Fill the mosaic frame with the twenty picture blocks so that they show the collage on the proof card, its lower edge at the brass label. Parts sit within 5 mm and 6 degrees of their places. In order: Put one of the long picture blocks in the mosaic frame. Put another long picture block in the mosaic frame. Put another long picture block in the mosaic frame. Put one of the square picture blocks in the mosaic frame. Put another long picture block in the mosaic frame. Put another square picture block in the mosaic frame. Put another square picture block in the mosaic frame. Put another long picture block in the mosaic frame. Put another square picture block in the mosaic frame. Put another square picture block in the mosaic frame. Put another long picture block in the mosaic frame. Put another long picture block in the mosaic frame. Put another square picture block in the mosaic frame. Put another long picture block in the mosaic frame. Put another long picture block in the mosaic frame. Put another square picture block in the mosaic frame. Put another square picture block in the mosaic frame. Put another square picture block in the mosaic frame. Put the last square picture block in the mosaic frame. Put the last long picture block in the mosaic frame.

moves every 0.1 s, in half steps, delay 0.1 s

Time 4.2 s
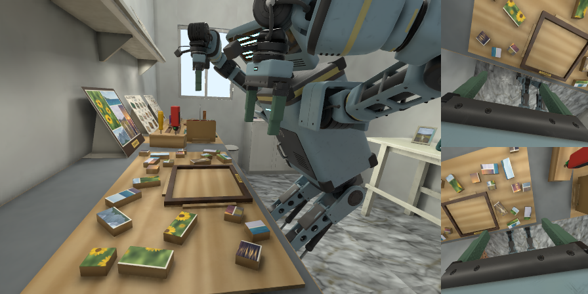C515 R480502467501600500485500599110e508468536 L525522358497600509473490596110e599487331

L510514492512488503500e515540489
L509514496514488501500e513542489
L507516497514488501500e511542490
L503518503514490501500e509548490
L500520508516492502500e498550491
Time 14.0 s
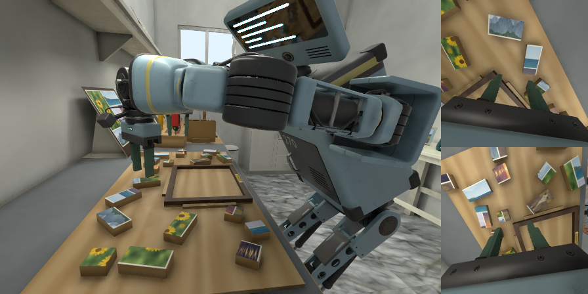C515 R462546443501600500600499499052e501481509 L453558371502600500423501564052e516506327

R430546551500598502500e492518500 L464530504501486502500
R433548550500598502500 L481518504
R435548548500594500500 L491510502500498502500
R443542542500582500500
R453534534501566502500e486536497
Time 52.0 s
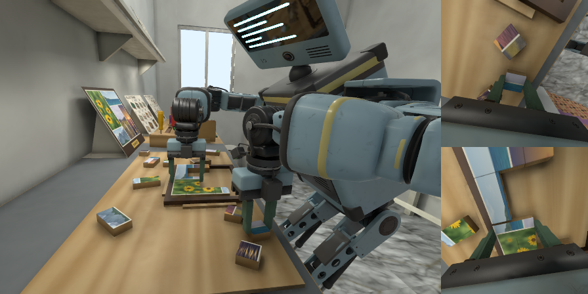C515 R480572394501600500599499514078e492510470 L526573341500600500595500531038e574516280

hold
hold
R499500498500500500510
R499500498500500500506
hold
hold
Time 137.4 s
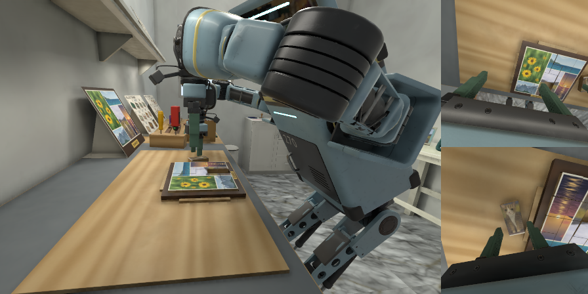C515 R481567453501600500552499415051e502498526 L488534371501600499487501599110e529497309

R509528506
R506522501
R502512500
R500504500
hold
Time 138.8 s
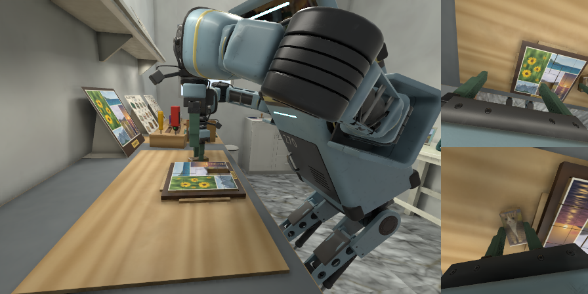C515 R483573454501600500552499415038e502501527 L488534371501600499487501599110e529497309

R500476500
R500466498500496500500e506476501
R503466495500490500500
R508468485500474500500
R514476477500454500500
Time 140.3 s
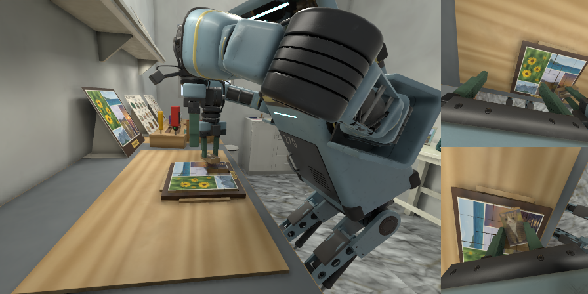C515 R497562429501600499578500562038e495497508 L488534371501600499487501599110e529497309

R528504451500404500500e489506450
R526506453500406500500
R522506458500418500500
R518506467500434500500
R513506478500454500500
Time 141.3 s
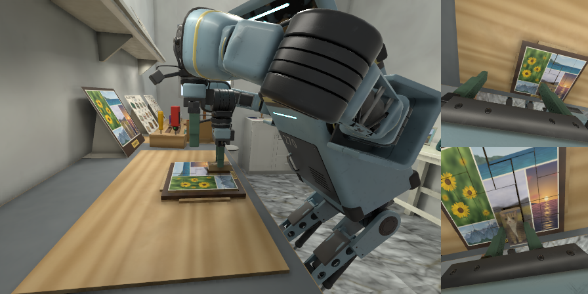C515 R505564414501600500486500599038e491502490 L488534371501600499487501599110e529498309

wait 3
R501504502488500499500
R501508504478500497500
R501510504478500497500
R500510502482500498500e503512538
R497508503e503508523
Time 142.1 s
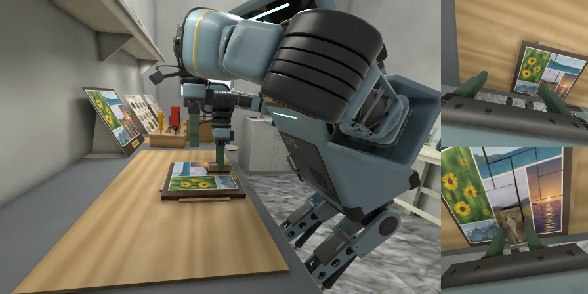C515 R505565415502599488487512598038e491505497 L488534371501600499487501599110e529498309

R490506506e502506511
R493514503514500501500e497494479
R499518498526500504500
R500518498524500504500
R500512498514500503500
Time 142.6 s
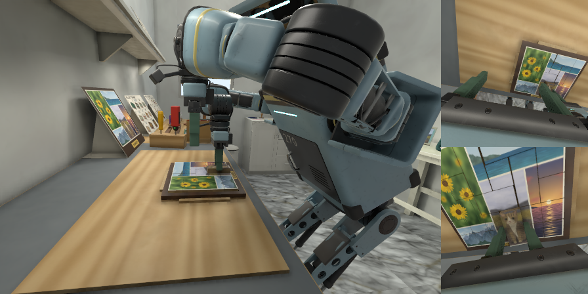C515 R504568415502600493487507599038e491505495 L488534371500600499487501599110e530497309

R500504500506500501500
hold
R500500500
hold
R500500500500500500510
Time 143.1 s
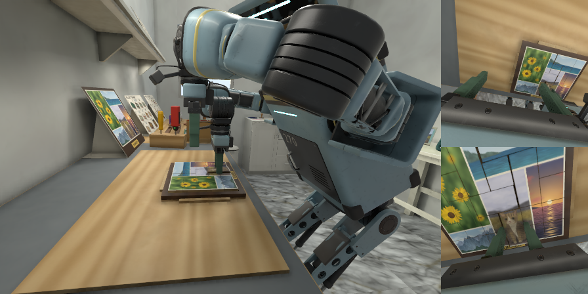C515 R505570415501600500487500599038e491505491 L488534371501600499487501599110e530497309

R500500500500500500506
hold
hold
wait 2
R500488500
R500474502500498500540
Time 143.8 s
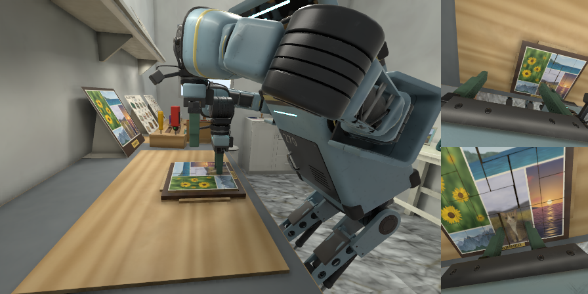C515 R505570415501600500487500599044e491505491 L488534371501600499487501599110e530497309

R498456508500496500540
R494440517500492500540
R487422530500486500540
R482414541500480500533
R481412547500476500500
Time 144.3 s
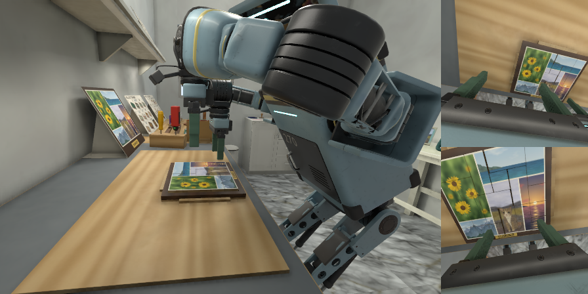C515 R502554420500600500478500598099e492498496 L488534371501600499487501599110e530497309

R483418547500476498500e518464545
R485432540500480498500e516470535
R487448530500484500500e514478530
R491466520502488500500e508488518
R494478515502492500500
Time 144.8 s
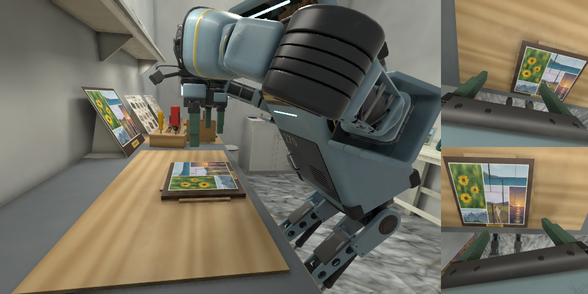C515 R498536430501600499460501592110e497490507 L488534371500600499487501599110e530497309

R496488507
R497494503
R500500502500500500500
R500500500
hold
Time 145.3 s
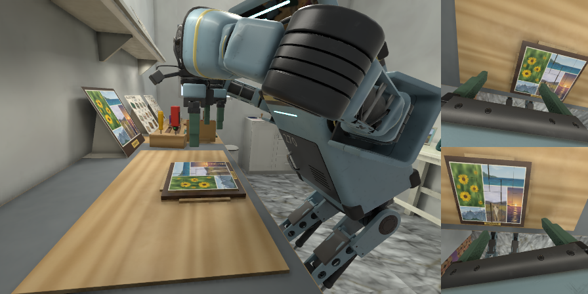C515 R498534432501600500458501591110e497489509 L488534371501600499487501599110e530497309

hold
hold
hold
hold
hold
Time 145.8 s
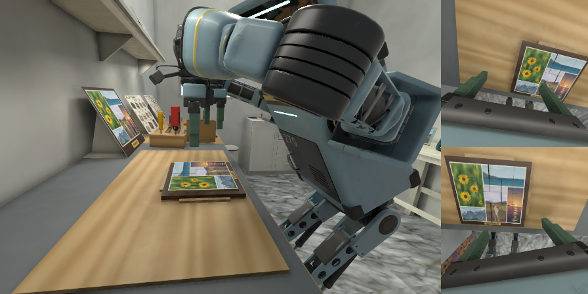C515 R498534432501600500458501591110e497489508 L488534371501600499487501599110e530497309

hold
hold
hold
hold
hold
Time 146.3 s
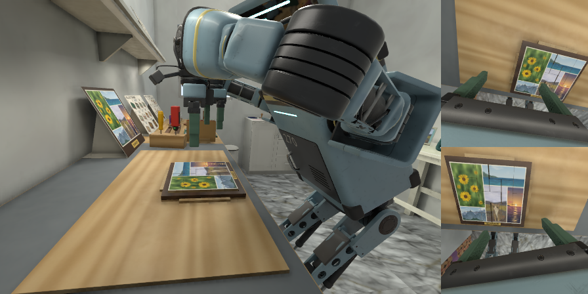C515 R498534432501600500458501591110e497489508 L488534371501600499487501599110e530497309

done
